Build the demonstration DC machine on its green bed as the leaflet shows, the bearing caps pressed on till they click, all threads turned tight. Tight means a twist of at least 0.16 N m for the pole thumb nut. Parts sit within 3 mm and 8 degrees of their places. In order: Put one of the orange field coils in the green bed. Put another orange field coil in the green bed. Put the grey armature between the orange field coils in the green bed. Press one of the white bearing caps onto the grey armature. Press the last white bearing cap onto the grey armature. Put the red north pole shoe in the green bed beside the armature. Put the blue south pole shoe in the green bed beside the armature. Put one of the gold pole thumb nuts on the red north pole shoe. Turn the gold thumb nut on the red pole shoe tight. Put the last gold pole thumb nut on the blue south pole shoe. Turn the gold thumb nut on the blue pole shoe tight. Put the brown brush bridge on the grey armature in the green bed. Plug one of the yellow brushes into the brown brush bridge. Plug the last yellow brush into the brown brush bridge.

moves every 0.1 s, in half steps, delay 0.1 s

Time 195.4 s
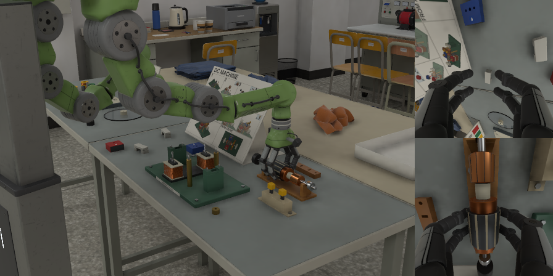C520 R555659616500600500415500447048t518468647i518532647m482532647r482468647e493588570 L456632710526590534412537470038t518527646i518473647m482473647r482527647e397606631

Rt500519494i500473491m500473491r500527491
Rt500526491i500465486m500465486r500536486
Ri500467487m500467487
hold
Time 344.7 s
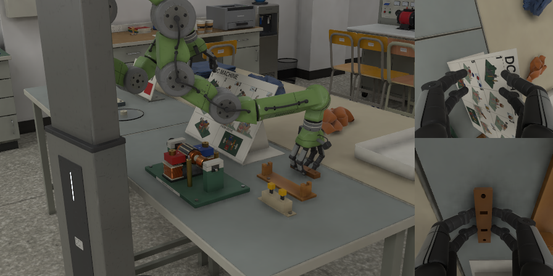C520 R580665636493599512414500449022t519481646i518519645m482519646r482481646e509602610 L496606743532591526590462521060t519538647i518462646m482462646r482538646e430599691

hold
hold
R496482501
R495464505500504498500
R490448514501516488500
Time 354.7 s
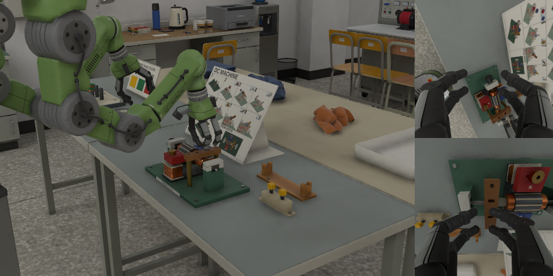C520 R502631607518598512446499584022t519480646i518518645m482518645r482482646e444601545 L441606661532591526590462521060t519538647i518462646m482462646r482538646e376599609

R579500442513500483500t500498500
R579506442509500488500i500501500
R579510442506500491500
R579514444504502493500
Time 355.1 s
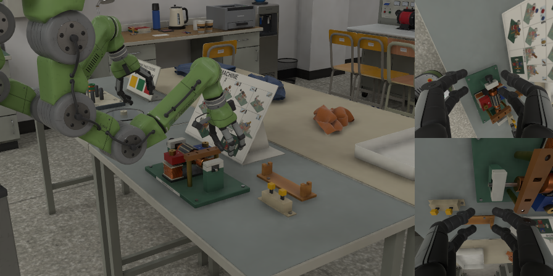C520 R520631595528593521446497584030t519477646i518523647m482523647r482477647e447604539 L441605661532591526590462521060t519538647i518462646m482462646r482538646e376599609

R579520444500502494500
R573526449
R565532455500500494500
R550534467502502492500
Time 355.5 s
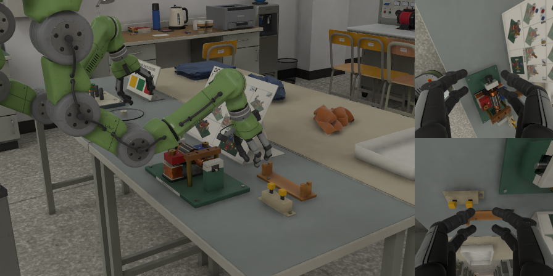C520 R537636584531592522447498584030t519477646i518523647m482523647r482477647e454604536 L441606661532591526590462521060t519538647i518462646m482462646r482538646e376599609

R531532483501502494500
R514522493
hold
hold
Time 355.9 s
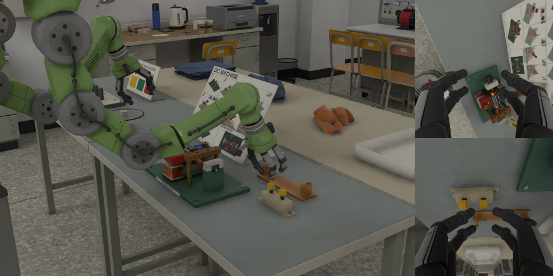C520 R544642581534591522447499585030t519477646i518523647m482523647r482477647e455605535 L441605661532591526590462521060t519538647i518462646m482462646r482538646e376599609

hold
hold
hold
R503510503
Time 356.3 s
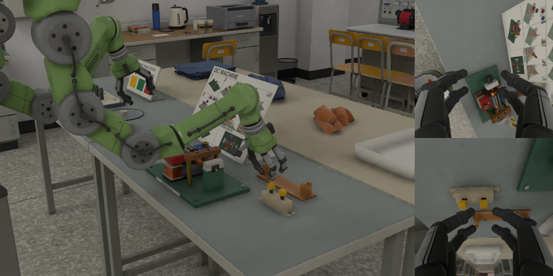C520 R544642581534591522447499585030t519477646i518523647m482523647r482477647e455605535 L441605661532591526590462521060t519538647i518462646m482462646r482538646e376599609

R507524506
R508532508
R511534507498500500500t500502500i500497500m500497500r500503500
R511528507t500508500i500492500m500491500r500509500
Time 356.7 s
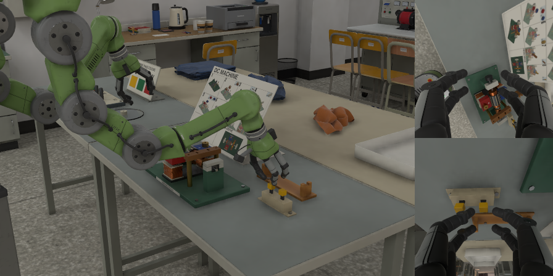C520 R546649583534591521447500585029t519477646i518523647m482522647r482477647e456605536 L441606661532591526590462521060t519538647i518462646m482462646r482538646e376599609

R505520503t500503500i500497499m500496499r500504499
R502508500t500510496i500485494m500485494r500516494
R498502500t500503500i500496500m500497500r500504500
Rt500503501m500498501r500502501
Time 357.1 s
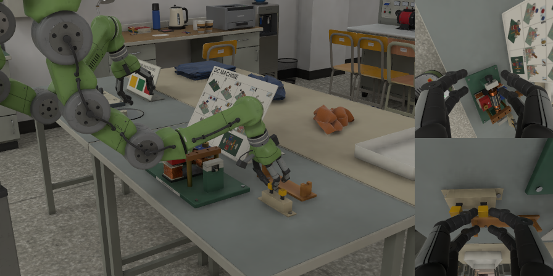C520 R547652583534591521447500585015t519484645i518515645m482511644r482489644e457605537 L441605661532591526590462521060t519538647i518462646m482462646r482538646e376599609

Rt500497501i500505502m500501503r500499503
R498500500t500507497i500488495m500490496r500510496
Rt500516492i500474487m500477488r500524487
Rt500525488i500466481m500469481r500531481
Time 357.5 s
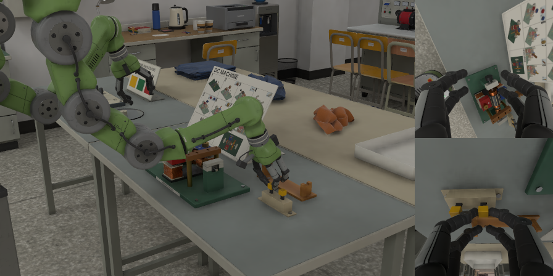C520 R547652583534591521447500585013t519485646i518514645m482506643r482494643e457606537 L441606661532591526590462521060t519538647i518462646m482462646r482538646e376599609

Ri500469483m500475485r500525484
R498494500i500469483r500525485
R498478500r500524486
R498460500t500522490i500470484m500477487r500523487
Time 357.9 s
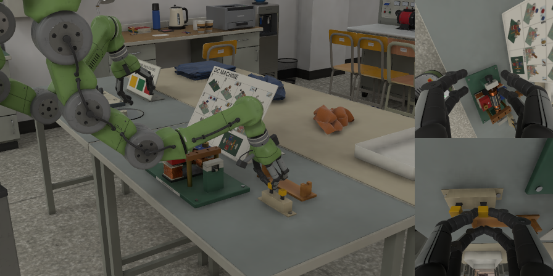C520 R547651583534591521447500585012t519486646i518513645m482505643r482495643e457605537 L441605661532591526590462521060t519538647i518462646m482462646r482538646e376599609

R496442501t500521490i500471485m500478488r500522487
R488432505
R470434521502500500500t500519490i500472486m500480488r500521488
R449442536502500499500t500519491i500473487m500481489r500520489
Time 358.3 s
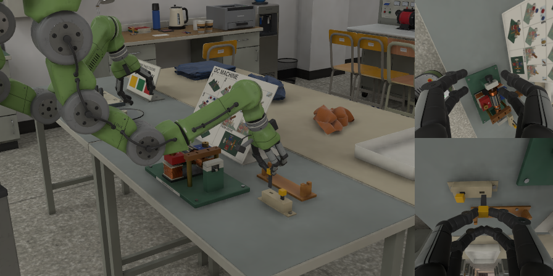C520 R544637585535591522447500585012t519486646i518514645m482505643r482495643e457603538 L441606661532591526590462521060t519538647i518462646m482462646r482538646e376599609

R432450548502500499500t500518492i500474488r500519490
R426454555m500482490
R423458557i500475487r500518490
R423460559t500517492i500475488m500483491
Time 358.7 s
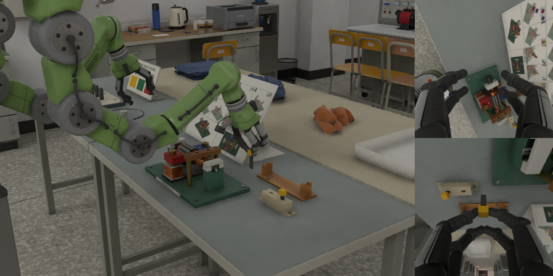C520 R529627597536591523447499585012t519486646i518514646m482505643r482495643e450603541 L441605661532591526590462521060t519538647i518462646m482462646r482538646e376599609

R423462559i500476488m500484491r500517490
R423462557
R423464557496500501500t500516493i500477489m500484492r500516491
R426470555494500500500
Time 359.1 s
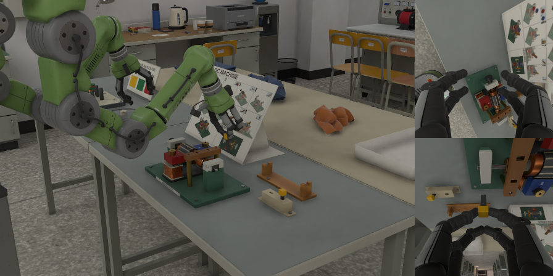C520 R514620608536591522447500585012t519486646i518514646m482505643r482495643e446602544 L441606661532591526590462521060t519538647i518462646m482462646r482538646e376599609

R436482548
R452498535498500500500r500516492
R473516518
R491528504
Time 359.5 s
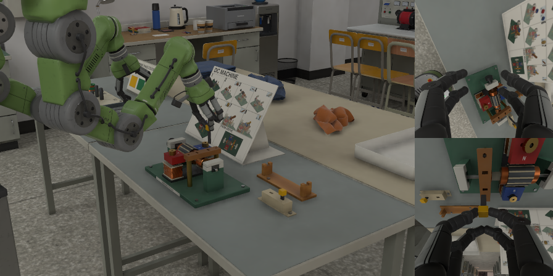C520 R502619617536591519448503585012t519486646i518514646m482505643r482495644e441600550 L441606661532591526590462521060t519538647i518462646m482462646r482538646e376599609

R499520498i500478490m500485492r500515492
hold
hold
hold
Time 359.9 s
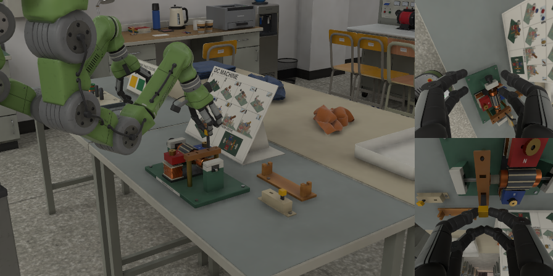C520 R502621617536591520448502585012t519486646i518514646m482505643r482495644e441602549 L441606661532591526590462521060t519538647i518462646m482462646r482538646e376599609

R499502498
R499506498501502502500
R499506496
R499504498500500500500
R499506498
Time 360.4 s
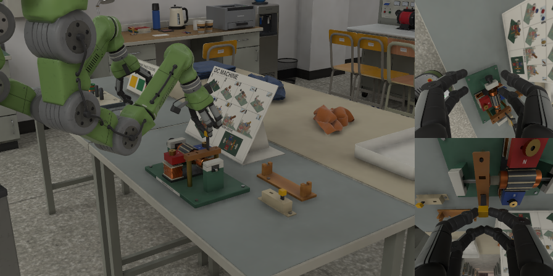C520 R501623617535592520448501586012t519486646i518514646m482505643r482495644e441602549 L441606661532591526590462521060t519538647i518462646m482462646r482538646e376599609

R499506498
R499504498
hold
hold
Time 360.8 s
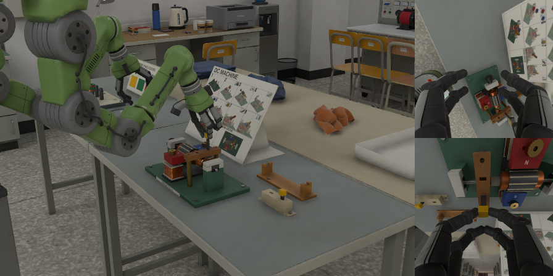C520 R501624617535591520448502585012t519486646i518514646m482505643r482495644e441603548 L441606661532591526590462521060t519538647i518462646m482462646r482538646e376599609

hold
R498508500
R498518500
R499526498
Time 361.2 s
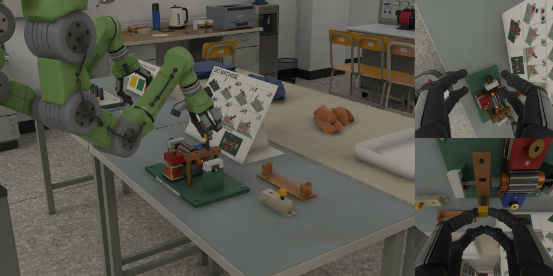C520 R501626617535592520448502585012t519486646i518514646m482505643r482495644e440603548 L441606661532591526590462521060t519538647i518462646m482462646r482538646e376599609

R499530498
R499530498
R498522500
R498516500
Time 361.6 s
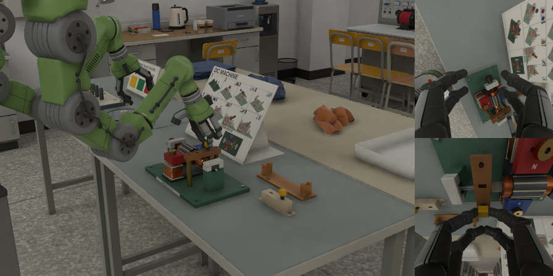C520 R501632617535592519448502585012t519486646i518514646m482505643r482495644e439606546 L441606661532591526590462521060t519538647i518462646m482462646r482538646e376599609

R499510498
R499504498
hold
hold
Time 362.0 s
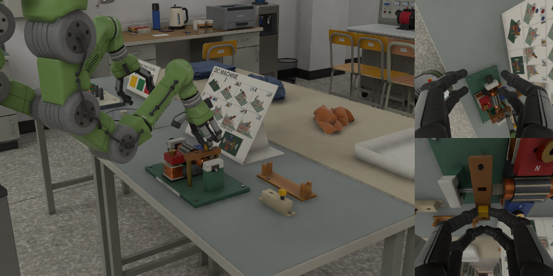C520 R501634617535591520448502585012t519486646i518514646m482505643r482495644e439606546 L441606661532591526590462521060t519538647i518462646m482462646r482538646e376599609

Rt500508497i500489496m500493497r500508497
R499498498t500499500i500499500m500499500r500501500
Ri500501500m500501500r500499500
Rt500499500i500502500m500501500r500499500
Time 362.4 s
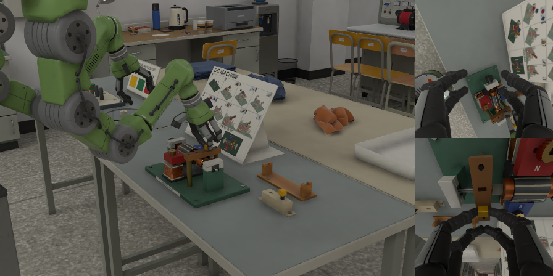C520 R501634617535591520448502585015t519483646i518515646m482507644r482493644e439606546 L441606661532591526590462521060t519538647i518462646m482462646r482538646e376599609

Rt500499500i500502500m500502500r500498500
Rt500498500i500503500m500502500r500498500
Rt500494500i500506500m500510501r500490501
Rt500495500i500505500m500511501r500489501
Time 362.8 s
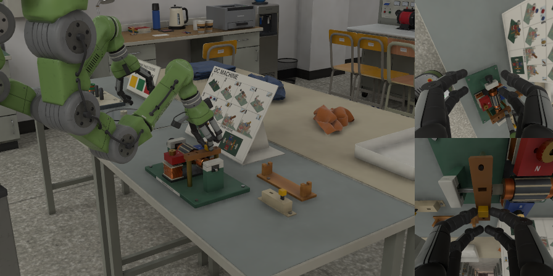C520 R501634617535591520448502585021t519481646i518518646m482510644r482490645e439606546 L441606661532591526590462521060t519538647i518462646m482462646r482538646e376599609

Rt500498500m500510502r500489502
R498494500t500499500i500502500m500507501r500492501
R498476500i500502500m500505501r500495501
R503460495t500499500
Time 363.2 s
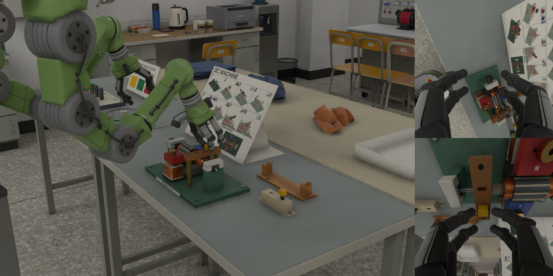C520 R501632617535591520448502585028t519478646i518522646m482521646r482479646e439606546 L441606661532591526590462521060t519538647i518462646m482462646r482538646e376599609

R522462477
R543472455502500500500
R562486435504500501500r500499500
R571500425506498500500
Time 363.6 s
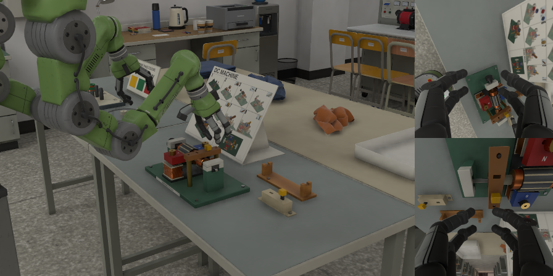C520 R508626611535591521448501585030t519477646i518523646m482522646r482478646e442604545 L441606661532591526590462521060t519538647i518462646m482462646r482538646e376599609

R576508421
R576512421502500499500
R574518420
R574522422
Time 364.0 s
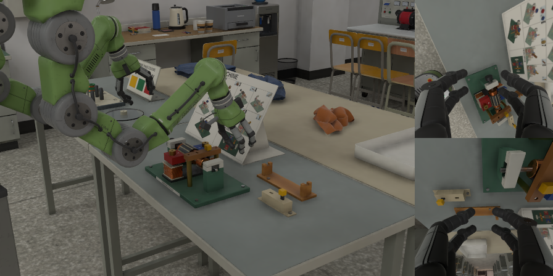C520 R527629592535591524447498585030t519477646i518523646m482522646r482477646e448605538 L441605661532591526590462521060t519538647i518462646m482462646r482538646e376599609

R571526423498500500500
R571530425498502501500
R566536430496502501500
R558538443
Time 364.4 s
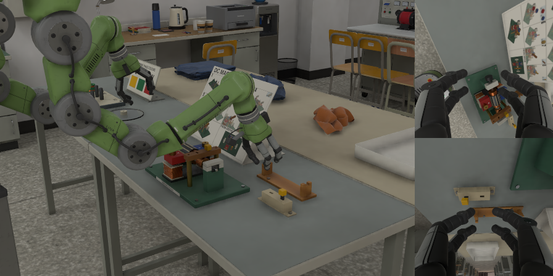C520 R543636576534591522447499585030t519477646i518523646m482522646r482477646e455605534 L441605661532591526590462521060t519538647i518462646m482462646r482538646e376599609

R541536463
R523530481
R510516494
hold
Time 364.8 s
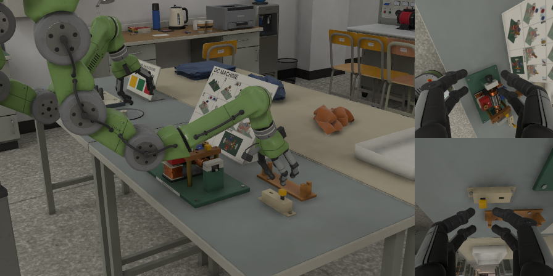C520 R550643570534592522447499585030t519477646i518523646m482522646r482477646e458605532 L442605661532591526590462521060t519538647i518462646m482462646r482538646e376599609

hold
hold
hold
R501510502
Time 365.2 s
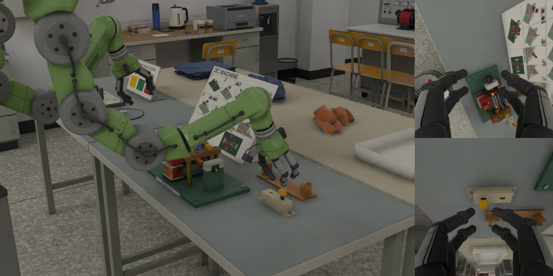C520 R550643570534591522448499585030t519477646i518523646m482522646r482477646e458605532 L441605661532591526590462521060t519538647i518462646m482462646r482538646e376599609

R507522506
R511530507498500500500
R511534507t500502500i500498500m500498500r500502500
R509528506t500508500i500493500m500492500r500508500
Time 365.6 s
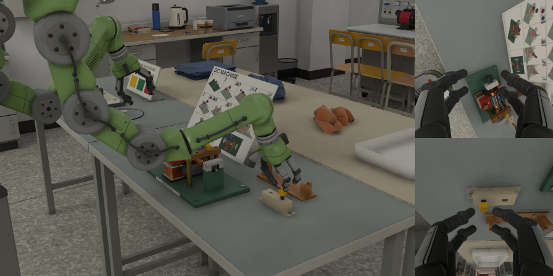C520 R553649572534592521448500585029t519478646i518523646m482522646r482477646e459605533 L441606661532591526590462521060t519538647i518462646m482462646r482538646e376599609

R505520505t500504500i500497500m500498500r500503500
R501510502t500507498i500490497m500490497r500511497
Rt500502500i500499500m500499500r500502500
Rt500504501i500497501m500497501r500504501
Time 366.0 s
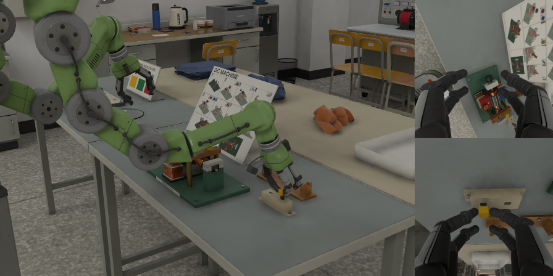C520 R554652573534592521448500585016t519484646i518516645m482514645r482486645e460605534 L441605661532591526590462521060t519538647i518462646m482462646r482538646e376599609

Rt500498501i500503502m500499502r500502502
Rm500497501
Rt500509496i500488495m500489495r500511495
Rt500520492i500474488m500476488r500524488
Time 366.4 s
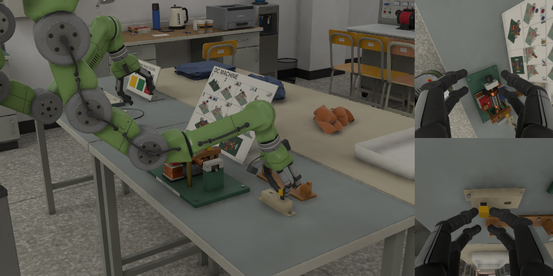C520 R554652573534592521448500585016t519484646i518517646m482512646r482489646e460605534 L441606661532591526590462521060t519538647i518462646m482462646r482538646e376599609

Rt500524489i500468483m500472483r500529483
R498494500t500521490i500471485m500480488r500521488
R498478500t500519491i500473487m500482490r500518490
R498460501t500517492i500475488m500484492r500516491
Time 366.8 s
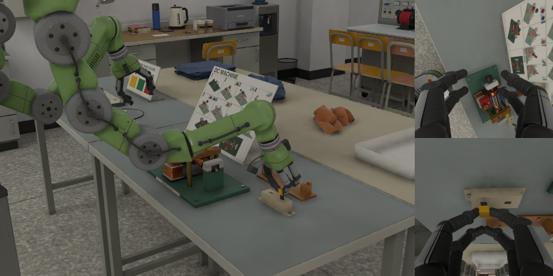C520 R554651573534592521447500585012t519487646i518515646m482506643r482495643e460605534 L442605661532591526590462521060t519538647i518462646m482462646r482538646e376599609

R493440502t500516493i500476489m500485493r500515492
R486428507i500477490m500486493r500514493
R466428520502500500500t500515493m500487493r500513493
R443436535t500515494i500478491m500487494
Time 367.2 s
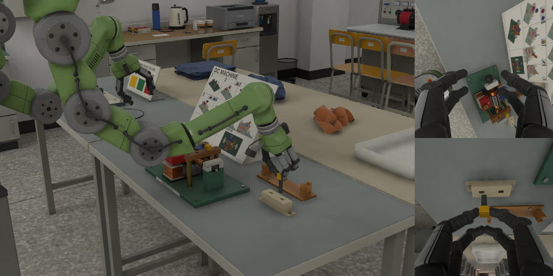C520 R550637575535591522447500585012t519487646i518515646m482506643r482495643e460603535 L442606661532591526590462521060t519538647i518462646m482462646r482538646e376599609

R426444545504500499500t500514494i500479491m500488494r500512494
R419452551r500511494e458498510 Le502502500
R416460555502498500500t500513494i500481492m500489495r500510495
R416466555m500490495
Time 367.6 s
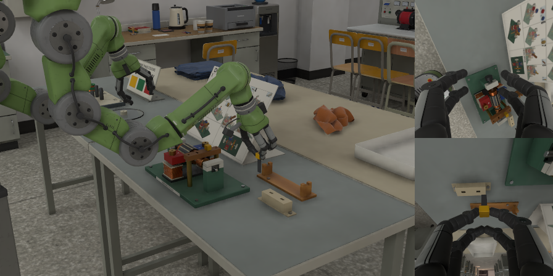C520 R534626586536590524447499585012t519487646i518515646m482506643r482495643e451603537 L441605661532591526590462521060t519538647i518462646m482462646r482538646e376599609

R414472554t500512495i500482493m500491496r500509496
R413472556
R411474556
R411476556500502502500i500483493m500492496r500508496
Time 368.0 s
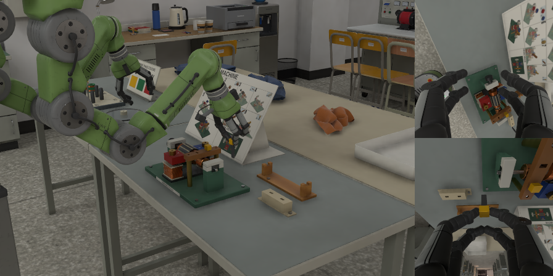C520 R515620597535590524447498585013t519487646i518516646m482506643r482495644e443603539 L441606661532591526590462521060t519538647i518462646m482462646r482538646e376599609

R413478556497502503500
R416482555t500511495
R426494547498500501500
R443506535
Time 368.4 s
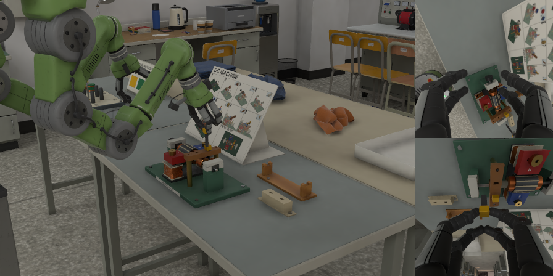C520 R499616608535591522448499585013t519487646i518516646m482506643r482495644e439602542 L441606661532591526590462521060t519538647i518462646m482462646r482538646e376599609

R468520519
R488528505
R498520500
hold
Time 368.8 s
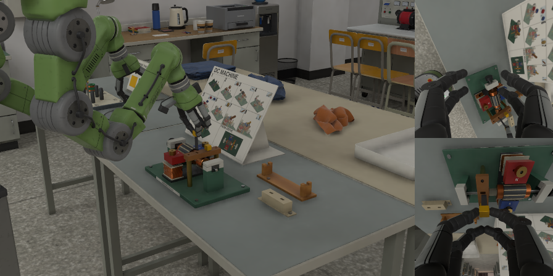C520 R493621612535591521448500585013t519487646i518516646m482506643r482495644e436604543 L441606661532591526590462521060t519538647i518462646m482462646r482538646e376599609

R499500498
hold
hold
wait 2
R499500496500498500500
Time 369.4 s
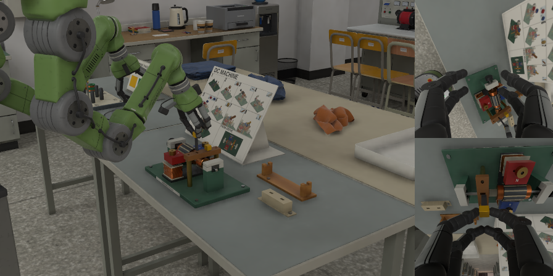C520 R493621612534591521448500585013t519487646i518516646m482506643r482495644e436604542 L441606661532591526590462521060t519538647i518462646m482462646r482538646e376599609

R499502496
R499504496
R499506498
R499506498
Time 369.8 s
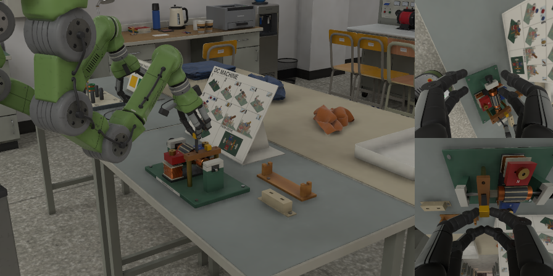C520 R493622611534592522447500585013t519487646i518516646m482506643r482495644e435604542 L441606661532591526590462521060t519538647i518462646m482462646r482538646e376599609

R500506500
R500506500
hold
R499500498
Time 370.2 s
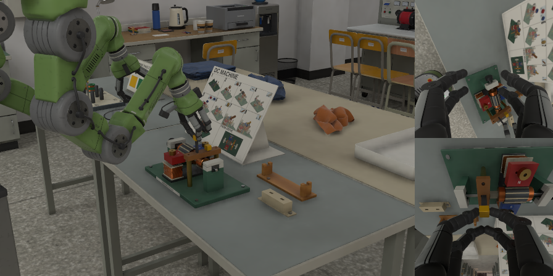C520 R493624611534591522447500585013t519487646i518516646m482506643r482495644e435605542 L441606661532591526590462521060t519538647i518462646m482462646r482538646e376599609

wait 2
R499508498e505514505
R499518498e502518500
R498526500e497512495
R498530500
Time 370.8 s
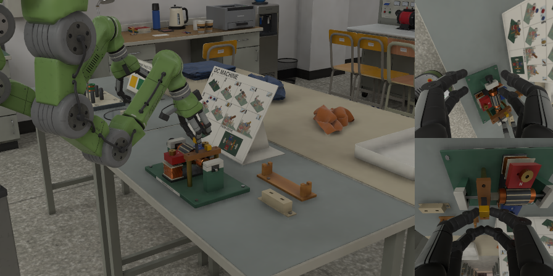C520 R493627611534591522447500585013t519487646i518516646m482506643r482495644e435608541 L441606661532591526590462521060t519538647i518462646m482462646r482538646e376600609

R497530497
R499524498
R499518498
R500510498
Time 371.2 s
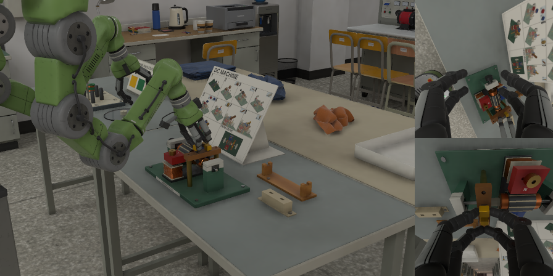C520 R493632611534592522447500585013t519487646i518516646m482506643r482495644e434609539 L441605661532591526590462521060t519538647i518462646m482462646r482538646e376600609

R498504500
hold
hold
Rt500509496i500487495m500494497r500506497
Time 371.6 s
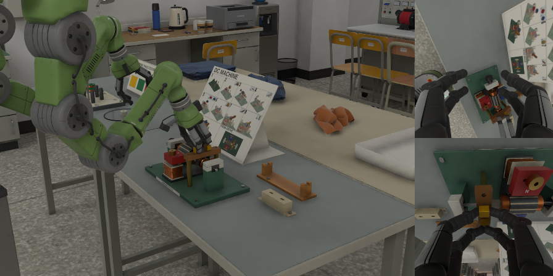C520 R493634611534591522447500585013t519487646i518516646m482506643r482494644e434610539 L441606661532591526590462521060t519538647i518462646m482462646r482538646e376600609

R499498498t500503499i500496499m500498499r500502499
Rt500499500i500501500m500501500r500499500
Rt500499500i500501500m500501500r500499500
Rt500498500i500502500m500502500r500498500
Rt500498500i500502500m500502500r500498500
Rt500495500i500505500m500507501r500492501
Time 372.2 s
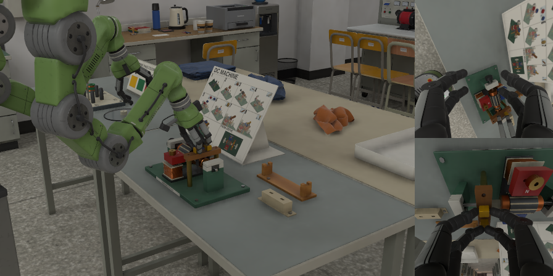C520 R493634611534591522447500585018t519484647i518518646m482508644r482492644e434610539 L441606661532591526590462521060t519538647i518462646m482462646r482538646e376600609

Rt500495500i500505500m500510502r500489502
Ri500503500m500510502r500489502
Rt500498500i500501500m500507502
R498486500t500496500i500503500m500508501r500492501
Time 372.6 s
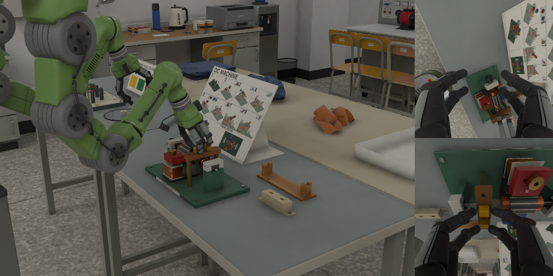C520 R493634611534591522447500585027t519479647i518522647m482518645r482482646e434610539 L441606661532591526590462521060t519538647i518462646m482462646r482538646e376600609

R499468498t500491500i500508500m500511501r500489501
R510454486t500486500i500513500m500516500r500484500
R529450468t500487500i500513500m500514500r500485500
R548454448m500510500r500490500
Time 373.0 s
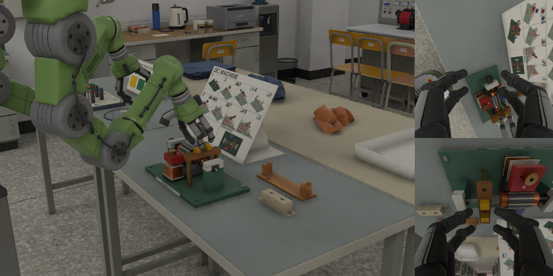C520 R495626609534591522447500585047t519468647i518531647m482531647r482469647e436607540 L441606661532591526590462521060t519538647i518462646m482462646r482538646e376600609

R561460431t500496500i500505500
R569466423500500498500
R572470420
R572474420
